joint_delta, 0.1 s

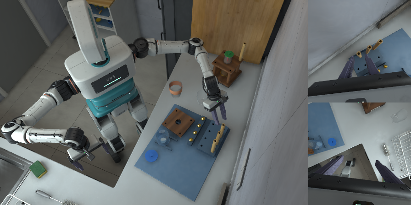R joints 121 55 -102 104 110 -98 49, 429 -272 1095, 0 0 -100, 0 -100 0, 128. L joints 69 64 -63 94 -111 77 -149, 575 400 967, 42 2 -91, 6 -100 0, 42. Torso joints 382. Base. Camera 981 -167 2198, -49 23 -84, 55 83 -10

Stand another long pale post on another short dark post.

R500499500499500500500500 L490491494483493483494500 B500500500
